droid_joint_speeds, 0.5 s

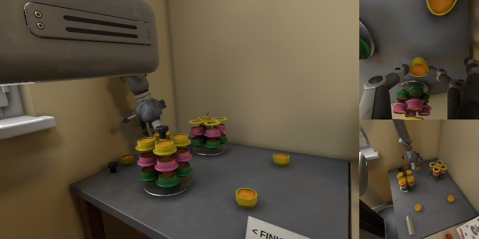R joints -37 54 2 110 -65 21 30, 499 263 69, 23 -13 -96, 50 87 0, 43, tips 0 -35 176, 30 109 168, 0 31 178, -30 109 168. Torso joints 924. Camera -59 -277 324, 76 61 -22, 61 -79 -8

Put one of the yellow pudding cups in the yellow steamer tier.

[0.47, -0.30, 0.30, -0.03, 0.21, 0.35, -0.75, 0.82, 0.000, 0.000, 0.000, 0.000, -0.022, 0.012, 0.000, 0.000, 0.000, 0.000, -0.024, 0.012, 0.000]
